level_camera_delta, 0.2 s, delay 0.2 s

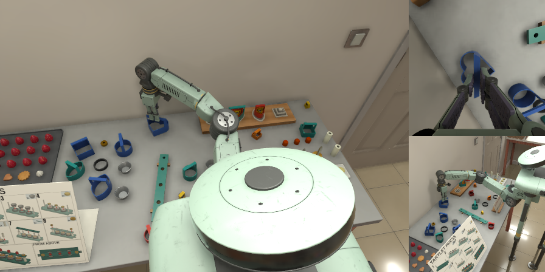R -206 868 860, 0 100 0, -26 0 -96, 12. Base. Camera 969, 1 76 65, 100 -1 0

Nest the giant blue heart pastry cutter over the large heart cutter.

R527427505500494500498 B500500500
